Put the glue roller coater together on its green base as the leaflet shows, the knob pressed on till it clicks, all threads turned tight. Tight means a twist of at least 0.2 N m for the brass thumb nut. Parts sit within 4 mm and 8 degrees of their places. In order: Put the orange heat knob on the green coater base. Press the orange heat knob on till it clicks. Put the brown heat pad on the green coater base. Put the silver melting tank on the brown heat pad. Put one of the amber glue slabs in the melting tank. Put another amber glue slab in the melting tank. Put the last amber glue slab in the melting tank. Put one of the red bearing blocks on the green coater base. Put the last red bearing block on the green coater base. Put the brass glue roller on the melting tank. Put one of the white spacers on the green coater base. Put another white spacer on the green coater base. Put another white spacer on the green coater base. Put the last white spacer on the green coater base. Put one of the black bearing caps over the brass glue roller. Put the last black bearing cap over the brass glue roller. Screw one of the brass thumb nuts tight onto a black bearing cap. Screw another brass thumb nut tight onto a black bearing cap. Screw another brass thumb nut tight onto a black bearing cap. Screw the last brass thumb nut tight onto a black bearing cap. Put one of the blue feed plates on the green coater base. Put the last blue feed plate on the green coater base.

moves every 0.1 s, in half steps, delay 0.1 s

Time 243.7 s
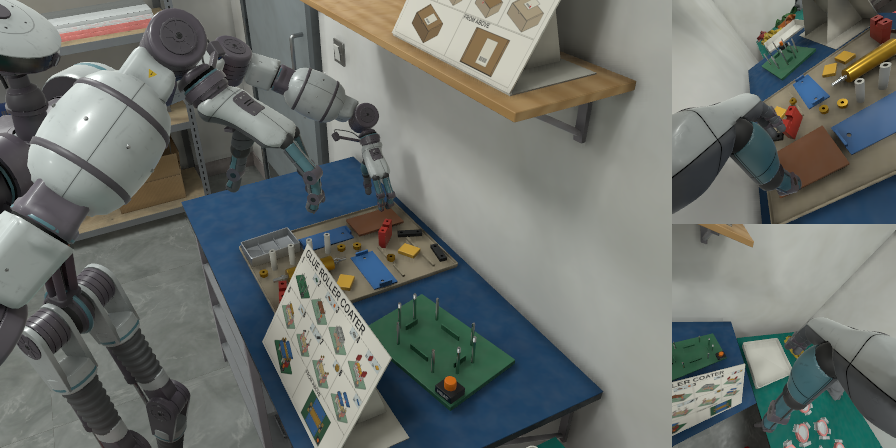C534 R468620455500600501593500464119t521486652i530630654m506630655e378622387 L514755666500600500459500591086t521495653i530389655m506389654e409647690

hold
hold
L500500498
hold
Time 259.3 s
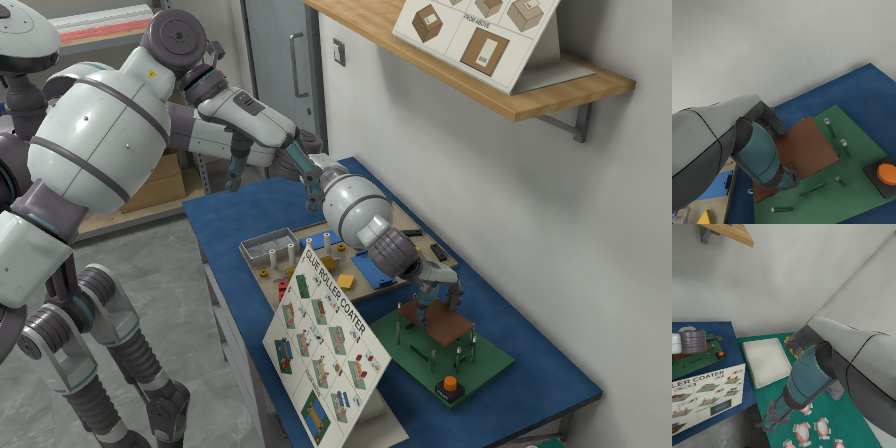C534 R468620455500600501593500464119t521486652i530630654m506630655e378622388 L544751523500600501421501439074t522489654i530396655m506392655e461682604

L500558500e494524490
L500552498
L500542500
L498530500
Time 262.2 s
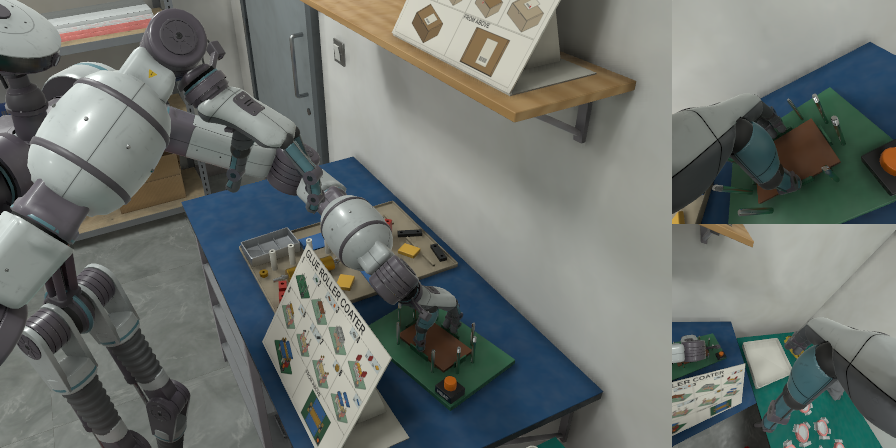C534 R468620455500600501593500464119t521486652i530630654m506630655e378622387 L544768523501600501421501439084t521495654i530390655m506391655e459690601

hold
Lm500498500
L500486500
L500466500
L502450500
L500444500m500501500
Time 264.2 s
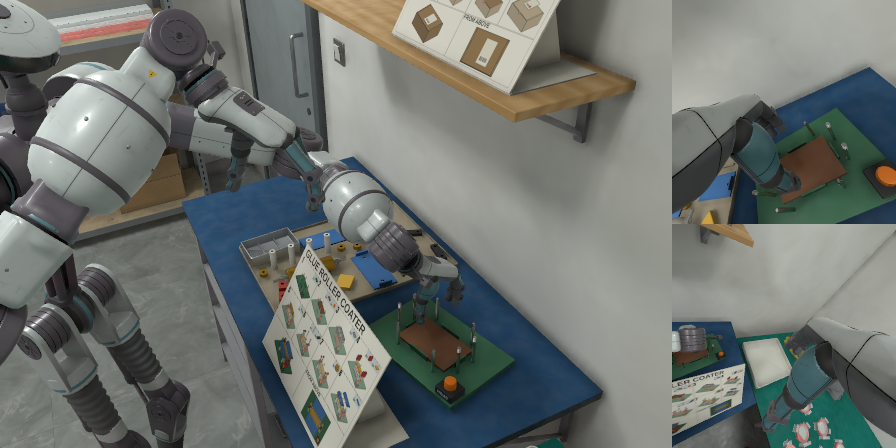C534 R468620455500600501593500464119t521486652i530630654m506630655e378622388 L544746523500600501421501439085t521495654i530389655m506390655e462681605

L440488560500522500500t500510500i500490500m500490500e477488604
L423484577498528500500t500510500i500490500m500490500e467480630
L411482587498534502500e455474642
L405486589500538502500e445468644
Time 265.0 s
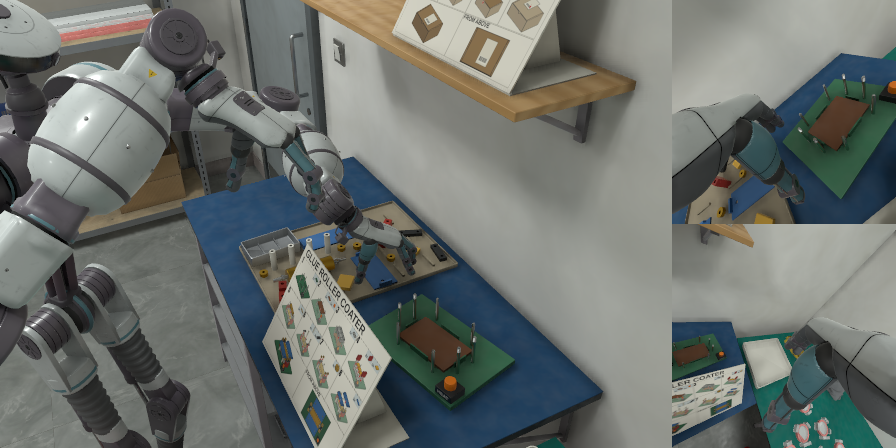C534 R468620455500600501593500464119t521486652i530630654m506630655e378622388 L512741554502600502402502480114t521509653i530375655m505375655e443671656

L405492591498546502500e397426621
L405496591498548504500
L407494589498548504500
L405498589500548502500
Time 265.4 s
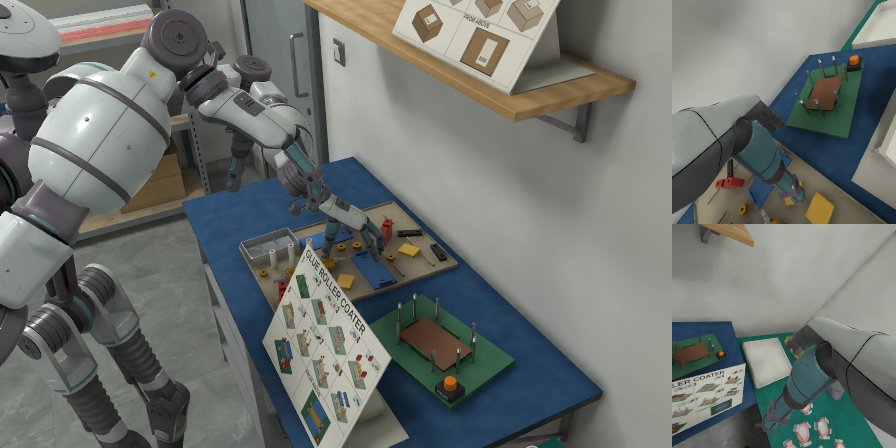C534 R468620455500600501593500464119t521486652i530630654m506630655e378622387 L492739574502600501401501515114t521509653i530375655m505375655e421656681

L405504589500548502500
L407506591498546504500
L407508591498546504500
L411510587498544502500e402410529
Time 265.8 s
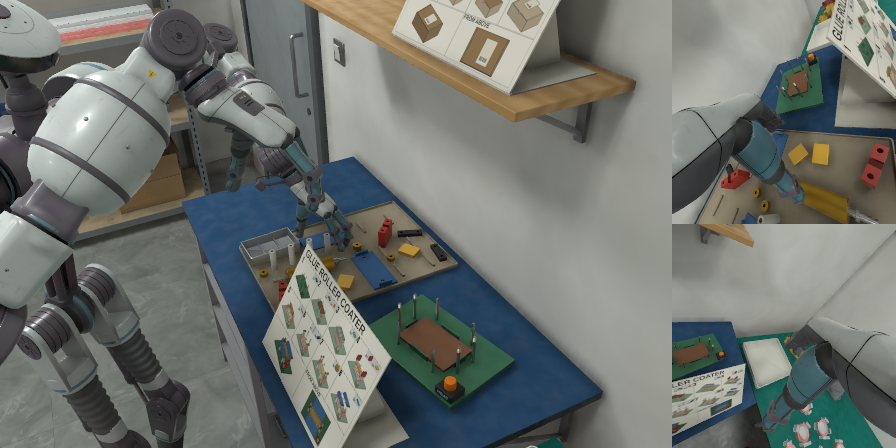C534 R468620455500600501593500464119t521486652i530630654m506630655e378622387 L471740593501600501413500549114t521509653i530375655m506375655e397636697

L427510573498534502500
L444510558498526502500
L454510548500522502500e474440498
L460510544500520502500e488442492
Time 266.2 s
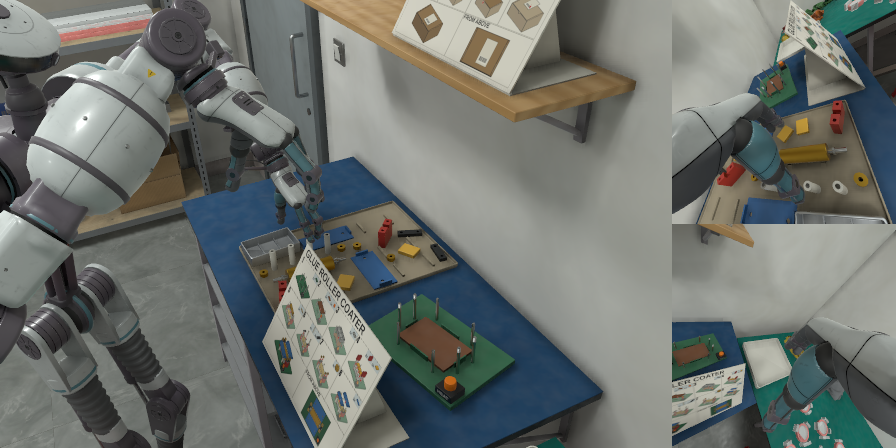C534 R468620455500600501593500464119t521486652i530630654m506630655e378622387 L455741609501600500429501570114t521509653i530375655m505375655e380619700

L470506532500514502500e502448488
L478506524500508502500e512458486
L480506518500508502500e516460486
L480506518500508502500e524456480
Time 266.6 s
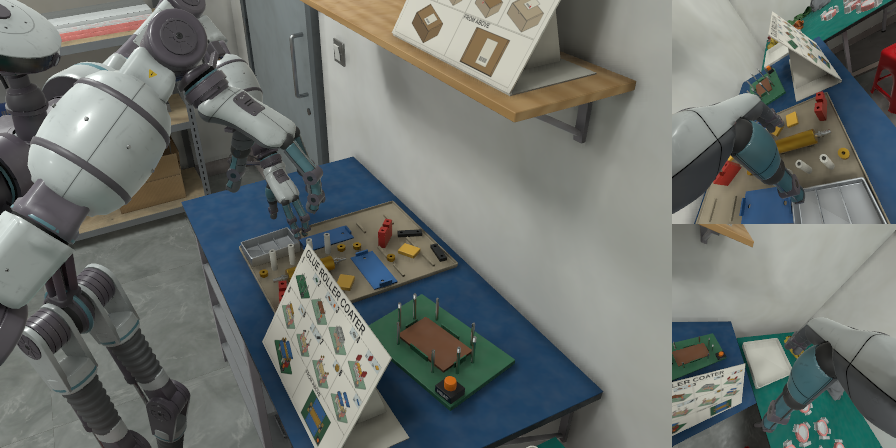C534 R468620455500600501593500464119t521486652i530630654m506630655e378622387 L447743616501600500437500578114t521509653i530375655m505375655e379608698

L482504518500508500500
L482504518500508500500
L482504518500506500500e546448466
L480506516500508502500e538462472
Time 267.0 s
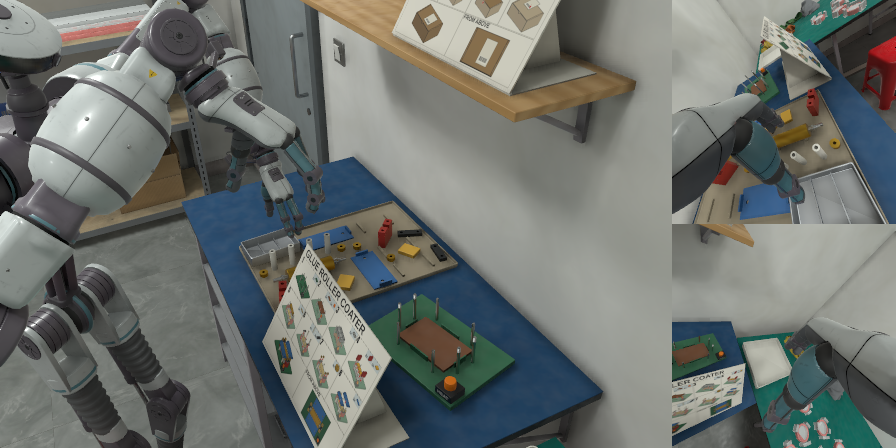C534 R468620455500600501593500464119t521486652i530630654m506630655e378622387 L443743620501600501442500581114t521509653i530375655m505375655e386597693

L472512526500512502500e536466472
L454522544500516502500e540468468
L452528550500516500500e534482476
L460532538500512500500
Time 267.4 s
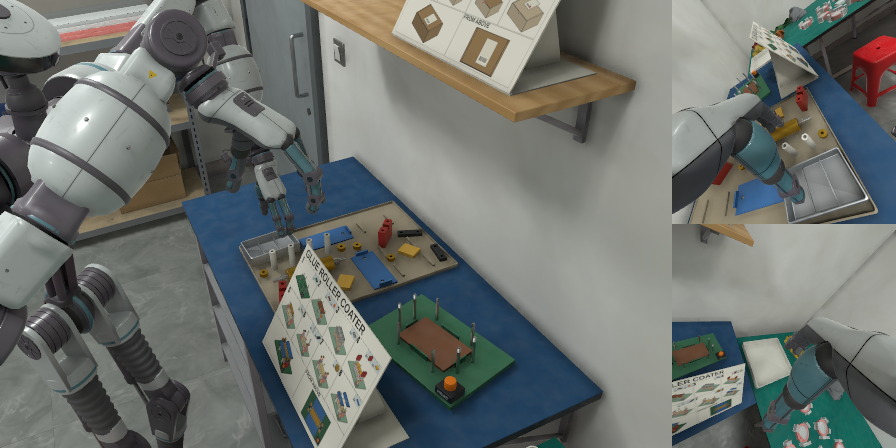C534 R468620455500600501593500464119t521486652i530630654m506630655e378623387 L436746627500600501449499586114t521509653i530375655m505375655e394590687

L474536526
L486532514
L494520504
L498510502
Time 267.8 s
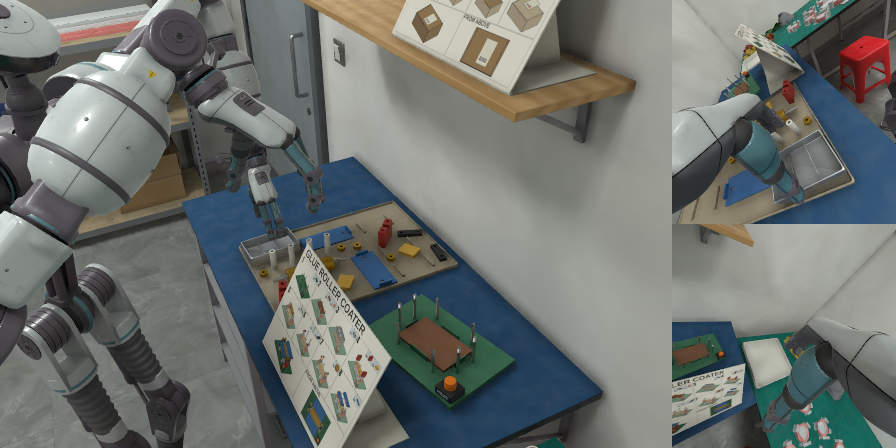C534 R468620455500600501593500464119t521486652i530630654m506630655e378622387 L430753633500600500454500589114t521509653i530375655m505375655e397593687

L500502500
hold
hold
hold
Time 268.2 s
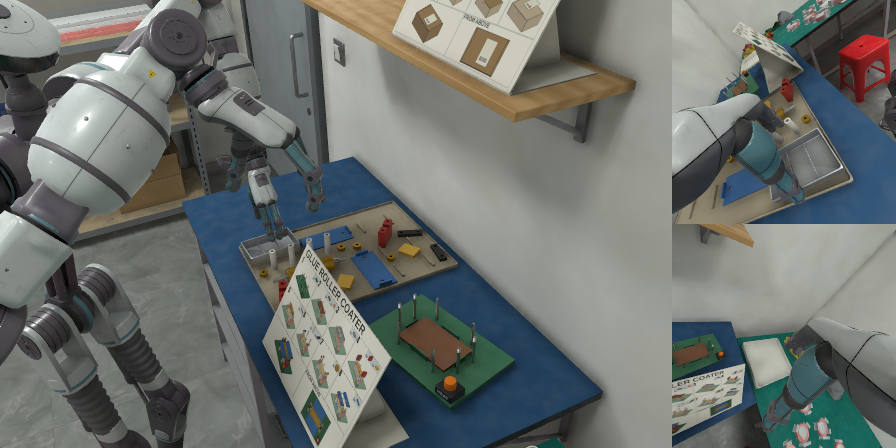C534 R468620455500600501593500464119t521486652i530630654m506630655e378622388 L430754633500600501454499589114t521509653i530375655m505375655e396594688

L502520502
L504542504498500500500
L506558506
L506564506
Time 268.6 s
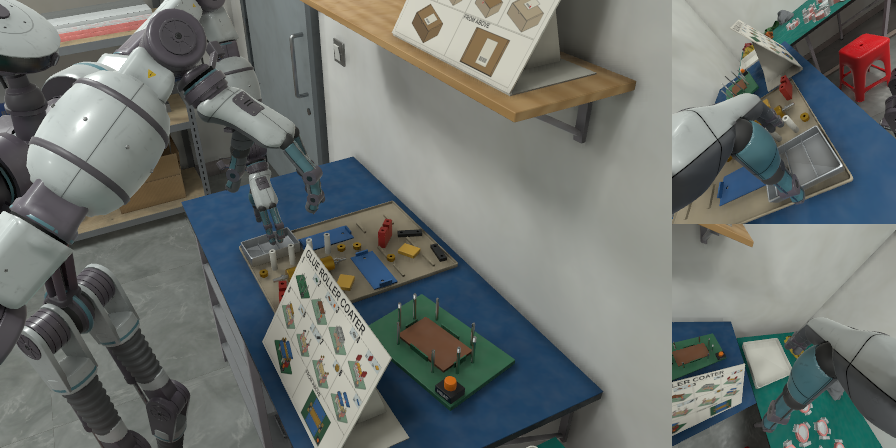C534 R468620455500600501593500464119t521486652i530630654m506630655e378622388 L430759633500600500454500589114t521509653i530375655m505375655e397599689

L502556504
L500542502
L500522500
hold
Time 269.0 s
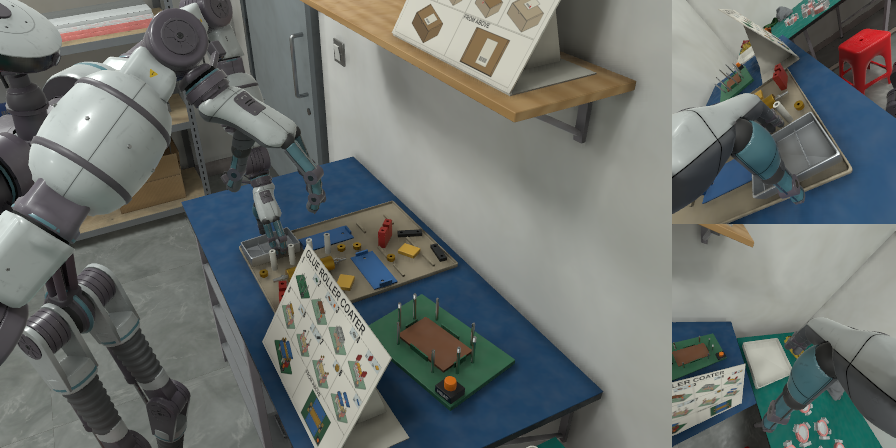C534 R468620455500600501593500464119t521486652i530630654m506630655e378622388 L431771634500600500454500589114t521509653i530375655m505375655e398611693

hold
hold
Lt500499500i500499500m500501500
L502500500t500495500i500502500m500505500
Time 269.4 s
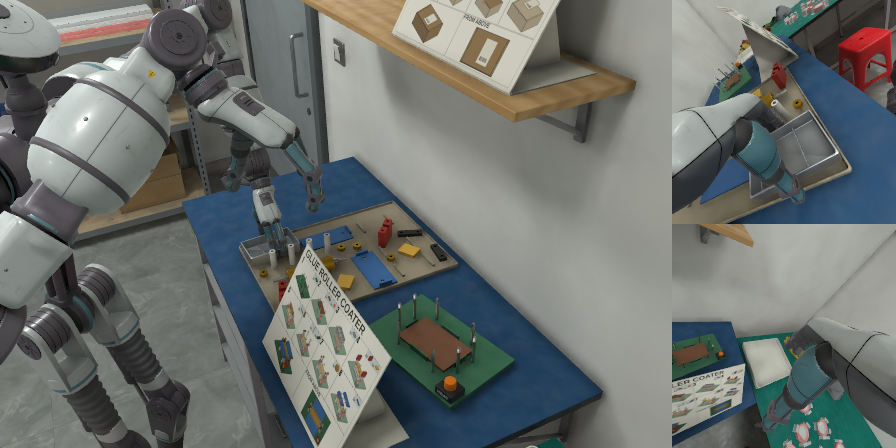C534 R468620455500600501593500464119t521486652i530630654m506630655e378622388 L431771634500600500454500589114t521509653i530375655m505375655e398612693

Lt500492500i500506500m500508500
Lt500490500i500508500m500510500
Lt500496500i500509499m500504500
Lt500501500i500500499m500500499
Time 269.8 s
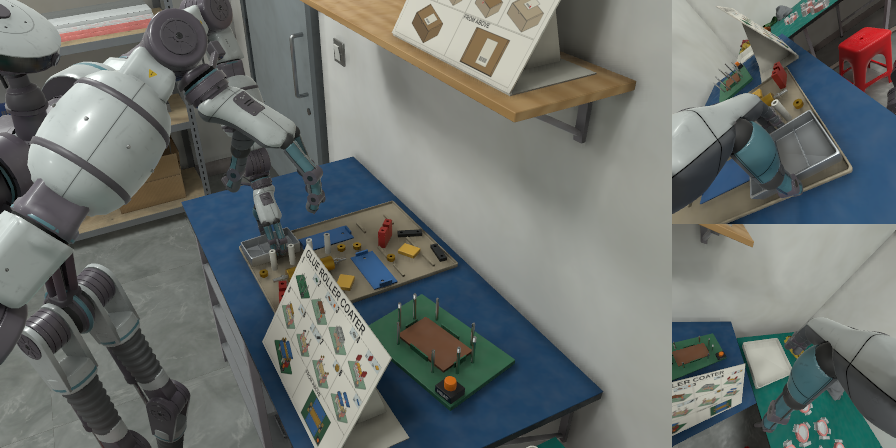C534 R468620455500600501593500464119t521486652i530630654m506630655e378622388 L431771634500600500454500589097t521500653i530383655m506383655e398612693

Lt500494501i500500501m500502500
Lt500485501i500504502m500504500
Lt501480501i500509502m500506500
Lt501482501i500509501
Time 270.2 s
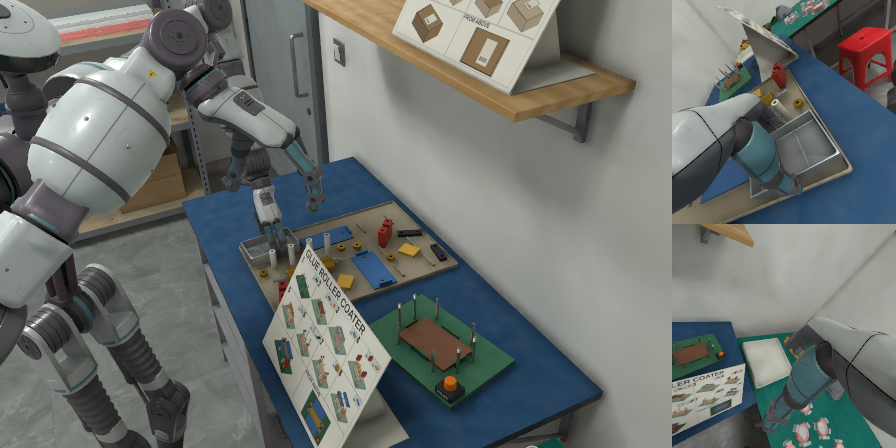C534 R468620455500600501593500464119t521486652i530630654m506630655e378622388 L431771634500600500454500589096t521499654i530383656m506383654e398612693

Li500510501m500507500
hold
Li500509501
L500494500
L500472500
L500446500
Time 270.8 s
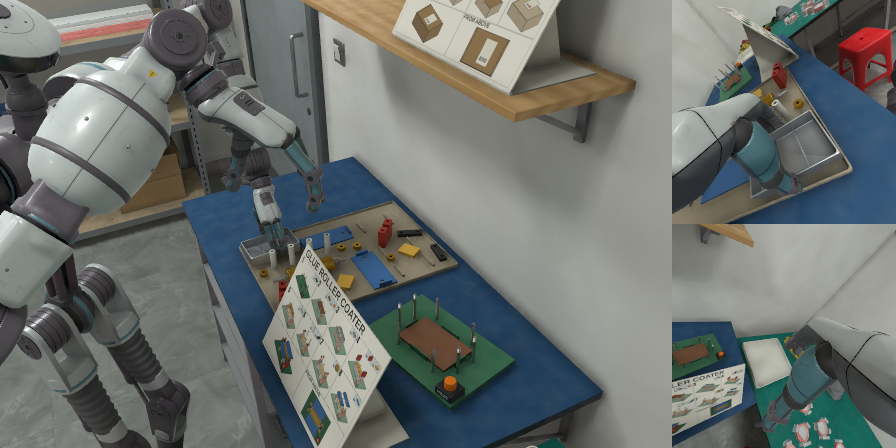C534 R468620455500600501593500464119t521486652i530630654m506630655e378622387 L431771634500600500454500589095t522498654i530383656m505383654e398612693

L500422498
L498408498
L502402494
L512404486500498502500
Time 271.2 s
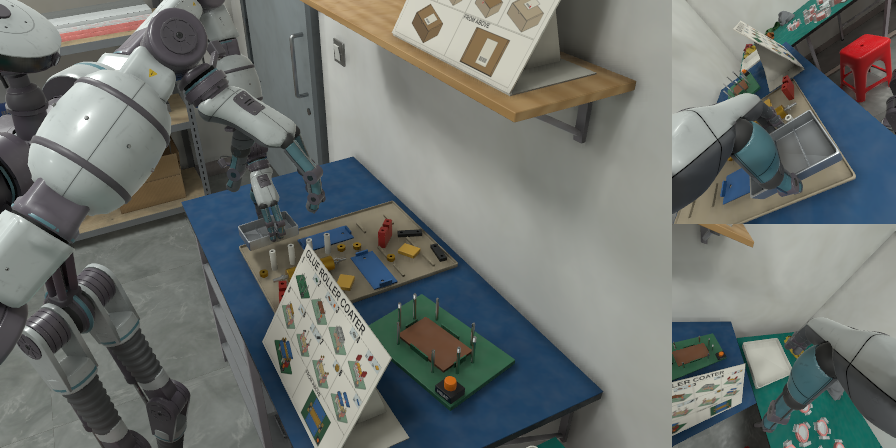C534 R468620455500600501593500464119t521486652i530630654m506630655e378622388 L431753634501600500454500589095t522498654i530383656m505383654e397596688

L532424466500490502500
L548446452500482502500e484474490
L542472460498484500500e486500506
L528490476498490498500e488514512
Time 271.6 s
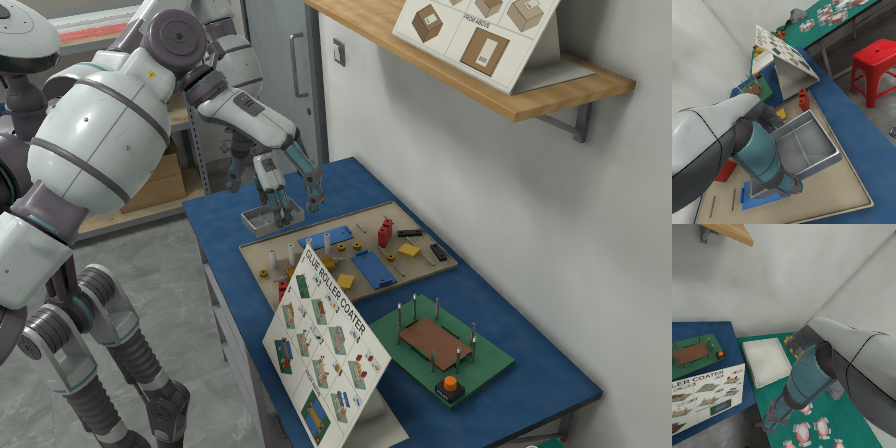C534 R468620455500600501593500464119t521486652i530630654m506630655e378622387 L439739626499600500446499584095t522498654i530383656m505383654e395582682

L520498482500492498500e482524520
L516500482500492500500e476530526
L518496480500492500500e470536530
L518496482500492500500
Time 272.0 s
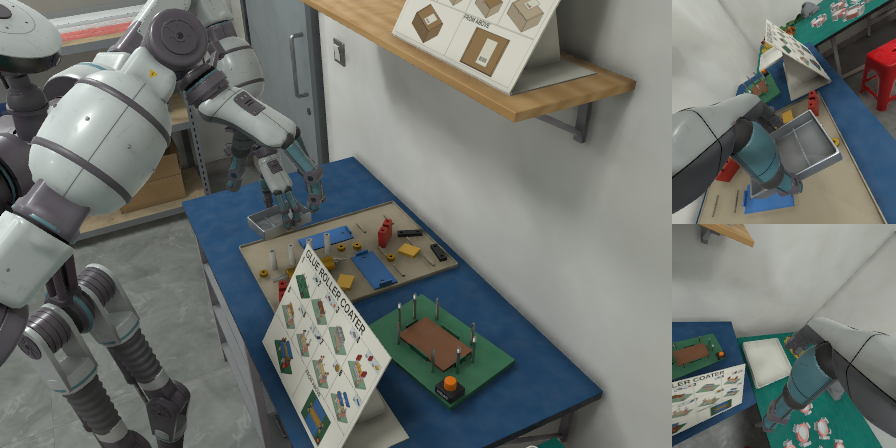C534 R468620455500600501593500464119t521486652i530630654m506630655e378622387 L443738622499600500441500581095t522498654i530383656m505383654e392586686

L518496482500492500500
L518498482500494498500
L518498480500494498500t499483501m501507500e460562536
L520498480500492500500
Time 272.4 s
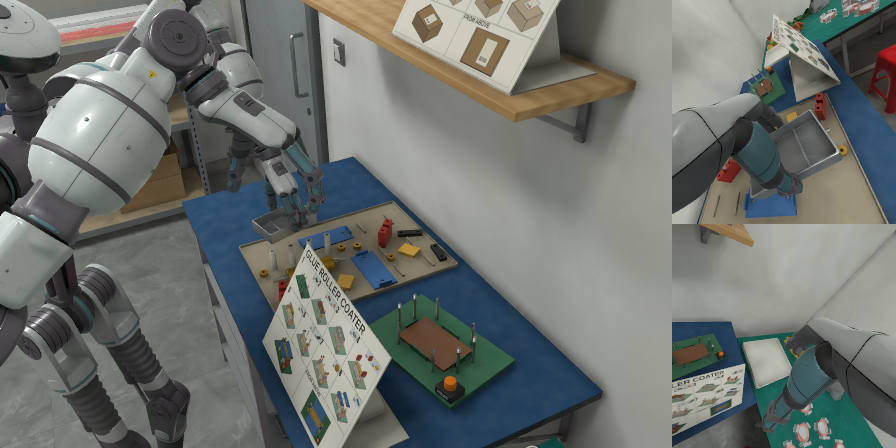C534 R468620455500600501593500464119t521486652i530630654m506630655e378622387 L447738618500600500437500577095t522498654i530383656m506383654e383597694

L528496472500488500500
L536496462500484500500e494568520
L540496458500482498500e512560510
L540498460500482498500e526548502
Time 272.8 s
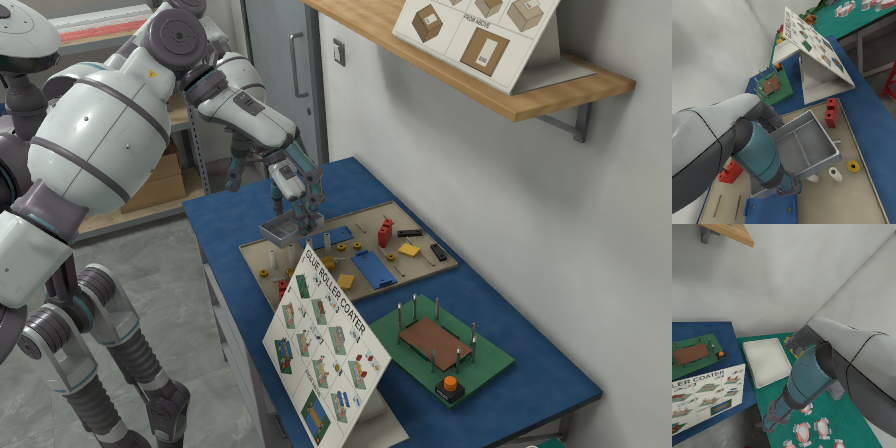C534 R468620455500600501593500464119t521486652i530630654m506630655e378622388 L454738611499600500429499571095t521498654i530383656m506383654e380611699

L550498450500476500500e540562498
L573496429500466500500
L589496411500458498500
L597498405500454498500t501483500m500507500
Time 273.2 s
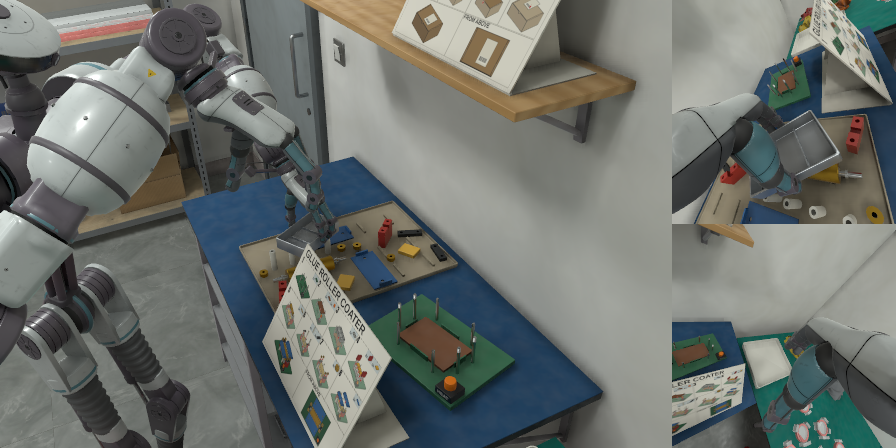C534 R468620455500600501593500464119t521486652i530630654m506630655e378622388 L467738598499600500416499554095t521498654i530383656m506383654e389626699

L597498405500452498500
L595498403502450498500
L593496405502450498500
L593498405502452498500e613604399
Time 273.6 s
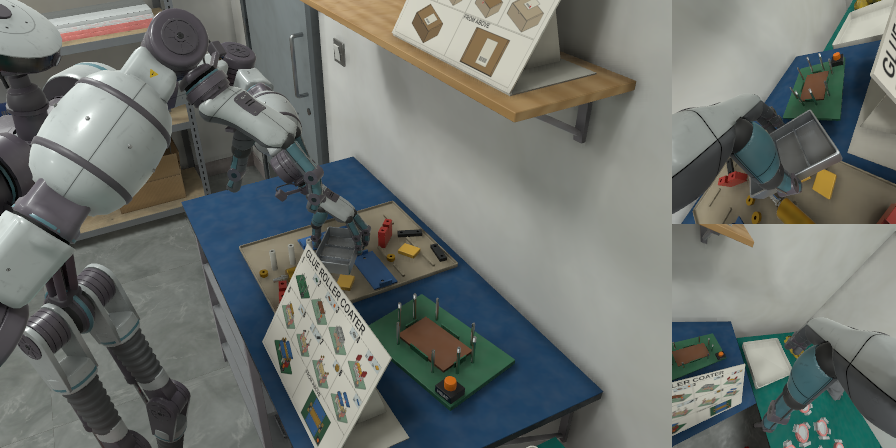C534 R468620455500600501593500464119t521486652i530630654m506630655e378622388 L488738578499600500402499519095t521498654i530383656m506383654e412651688

L595498405502452498500e609594385
L595500403502452498500e603584373
L593500403502454498500e595574365
L593500403502456498500e585562357
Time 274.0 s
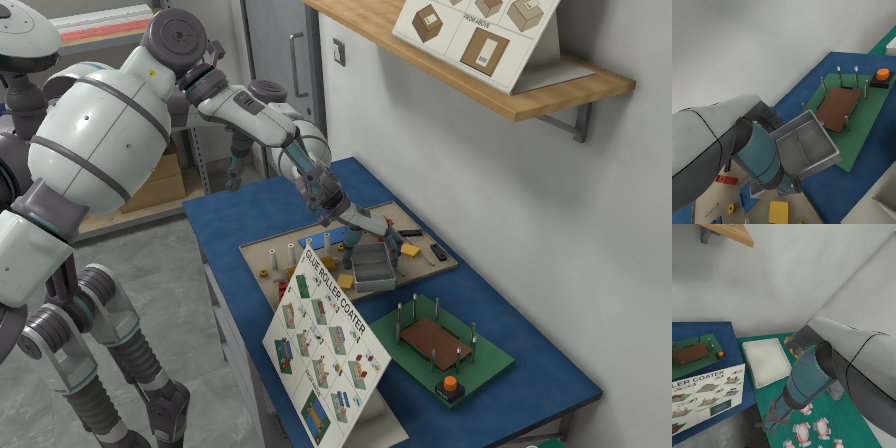C534 R468620455500600501593500464119t521486652i530630654m506630655e378622388 L509738558499600500401499483095t521498653i530383656m506383654e436671664

L593500405502458500500e577548353
L591498407502460500500e571522355
L583502413502464498500e559510360
L577500421502470498500e545508374
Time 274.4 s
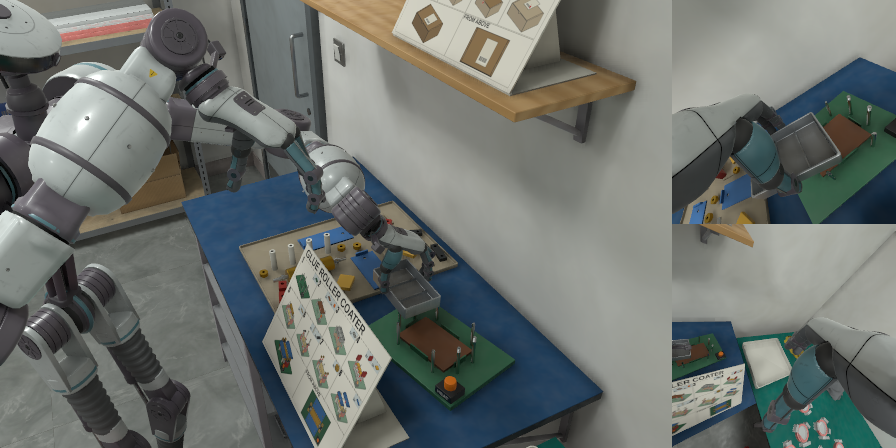C534 R468620455500600501593500464119t521486652i530630654m506630655e378622388 L529738538498600500412499453095t521498653i530383656m506383654e453681633

L562504434500478498500e531508392
L548516450500482498500e519508414
L534522466500488498500t502483501
L516526484
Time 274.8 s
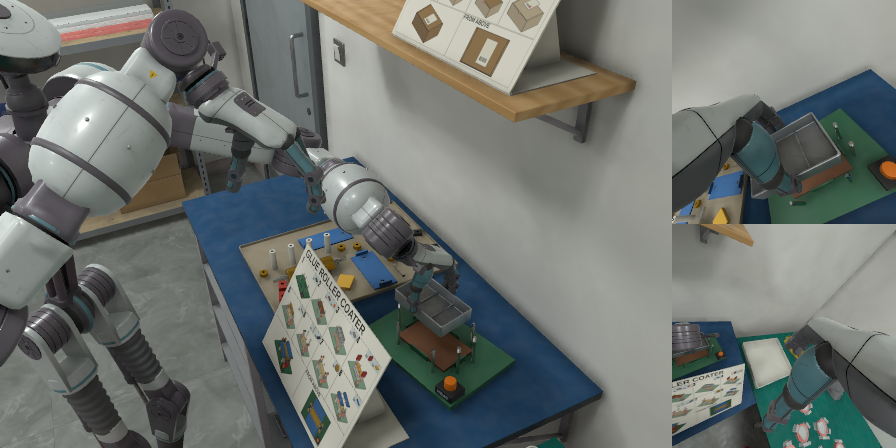C534 R468620455500600501593500464119t521486652i530630654m506630655e378622388 L542740525499600500421500439095t521498653i530383656m506383654e460682609

L502524496
L500512502
L500502500
hold
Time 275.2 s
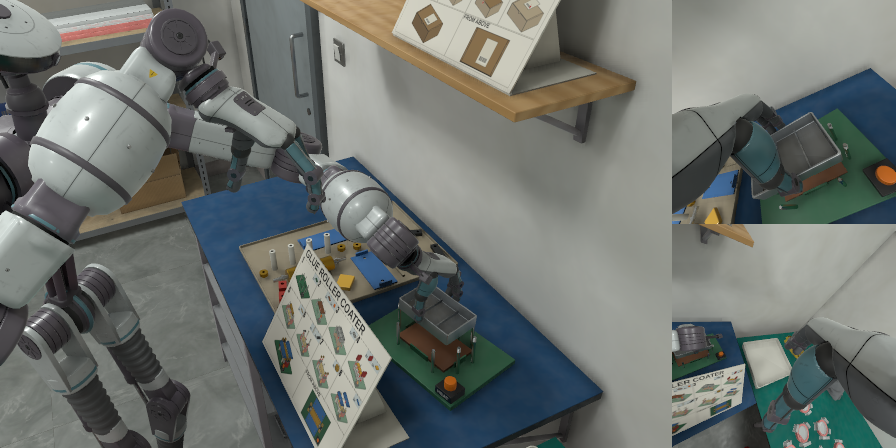C534 R468620455500600501593500464119t521486652i530630654m506630655e378622388 L543743523500600500421500438095t523498654i530383656m506383655e461684605

hold
hold
hold
Lt499483501e506488502
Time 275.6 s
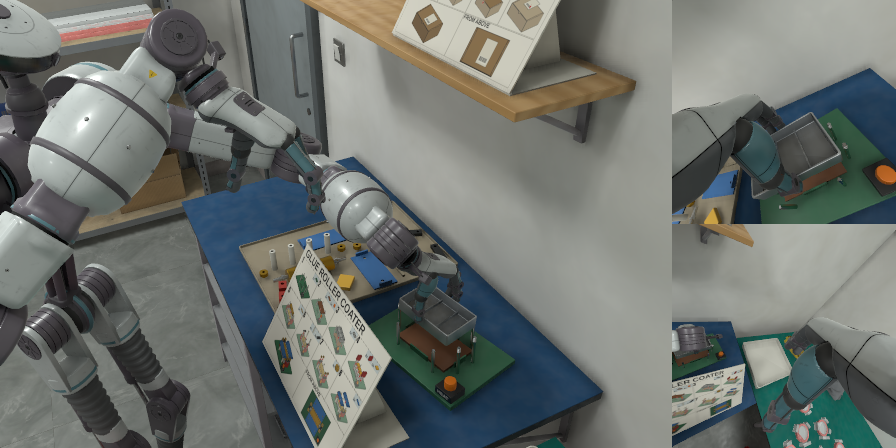C534 R468620455500600501593500464119t521486652i530630654m506630655e378622387 L543744523500600500421500439095t523498654i530383656m506383655e461684605

L498498500e512468504
Le518454504
Le518448504
L498500500e518448502
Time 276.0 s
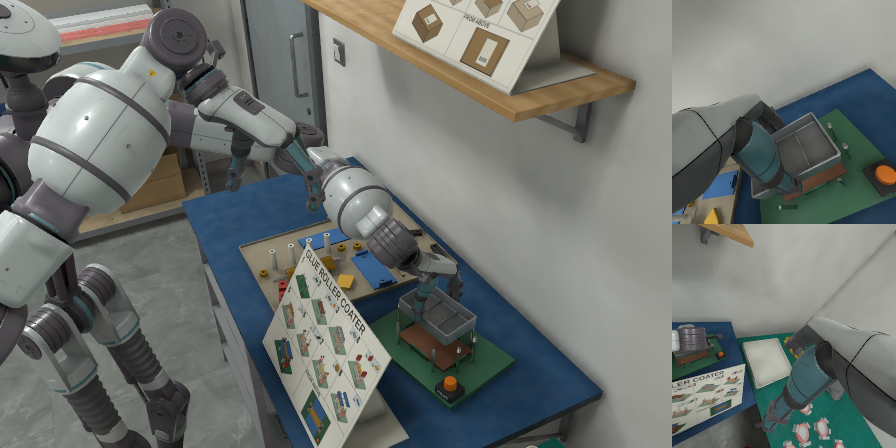C534 R468620455500600501593500464119t521486652i530630654m506630655e378622388 L543744523500600500421500438095t522498654i530383656m506383655e463678606

Le518446498
Le516446496
L498496500e514446494
L498498500500500502500e512454494
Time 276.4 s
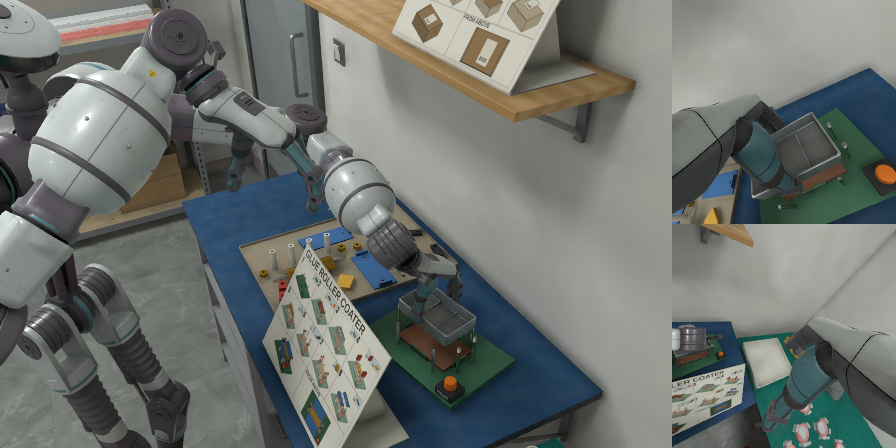C534 R468620455500600501593500464119t521486652i530630654m506630655e378622388 L543744523500600500421500438095t522498654i530383656m506383655e466667606

Le506476496
hold
hold
hold
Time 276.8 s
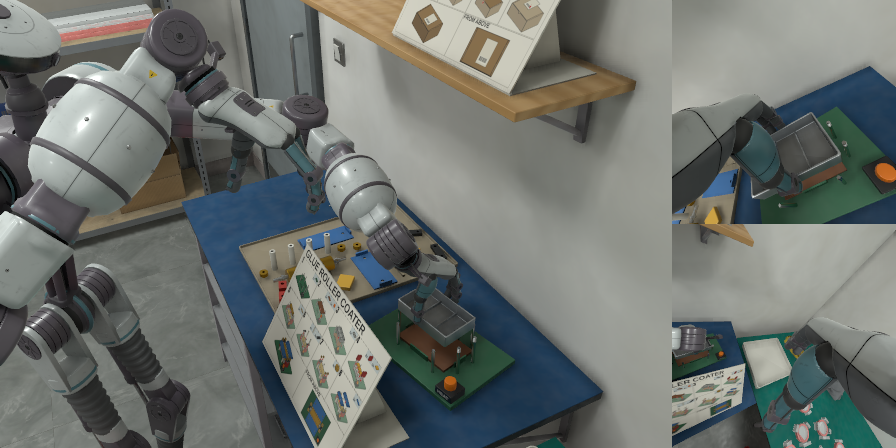C534 R468620455500600501593500464119t521486652i530630654m506630655e378622388 L543744523499600500421500438095t522498654i530383656m506383655e468662605

hold
L498516506494502494500
L498538510490502488500
L496558510492500490500
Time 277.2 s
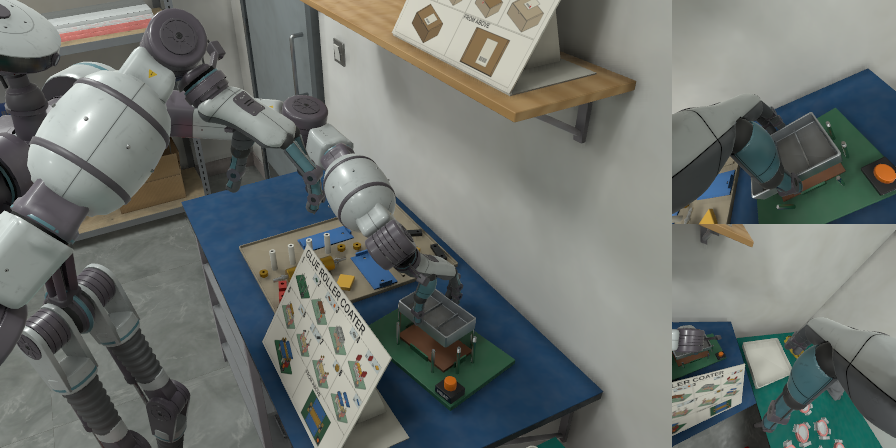C534 R468620455500600501593500464119t521486652i530630654m506630655e378622388 L543746524502600498421501439095t522498654i530383656m506383655e467662606

L498562504e494528498
L500556500e498522488
L500542498e498518490
L498522498e498512494
